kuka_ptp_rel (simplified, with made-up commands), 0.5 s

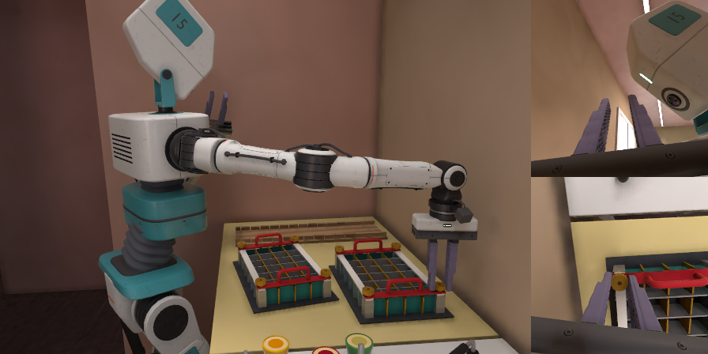R joints 81 71 -87 48 -89 84 110, 433 -665 895, 0 0 -100, -73 69 0, 25. L joints 14 11 -31 139 -49 32 -51, 233 -27 1330, -14 -65 74, -92 36 14, 30. Torso joints 378. Base. Camera -396 -1131 1347, 57 79 -21, 81 -59 -3

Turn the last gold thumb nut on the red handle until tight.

R: PTP_REL {A1 1.76, A2 -0.55, A3 -2.88, A4 -1.23, A5 1.54, A6 -0.19, A7 44.57}
R: GRIP(35.2)
L: PTP_REL {A1 0.05, A2 -0.01, A3 0.00, A4 -0.03, A5 0.00, A6 -0.02, A7 0.03}
